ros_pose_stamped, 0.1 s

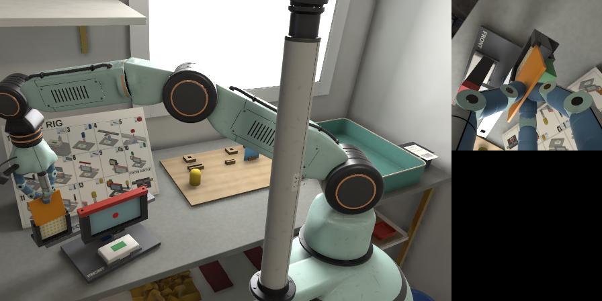R 337 576 225, 3 -8 -100, 97 26 1, 0, tips 0 -9 147, 6 4 146, -5 5 146. Base. Camera -469 579 772, 75 -45 -48, -47 -88 8
pose: {position: {x: 0.3375, y: 0.5756, z: 0.2247}, orientation: {x: 0.607, y: 0.793, z: -0.021, w: 0.035}}
gripper: {position: 0.0000}
thumb: {thumb_x: 0.0000, thumb_y: -0.0092, thumb_z: 0.1465}
index: {index_x: 0.0058, index_y: 0.0044, index_z: 0.1461}
middle: {middle_x: -0.0051, middle_y: 0.0045, middle_z: 0.1463}
base: {forward: 0.0000, left: 0.0000, turn_left: 0.000}

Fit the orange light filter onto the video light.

pose: {position: {x: 0.3382, y: 0.5716, z: 0.2207}, orientation: {x: 0.608, y: 0.794, z: -0.012, w: 0.022}}
gripper: {position: 0.0066}
thumb: {thumb_x: 0.0000, thumb_y: 0.0073, thumb_z: 0.1372}
index: {index_x: -0.0111, index_y: -0.0065, index_z: 0.1333}
middle: {middle_x: 0.0126, middle_y: -0.0066, middle_z: 0.1329}
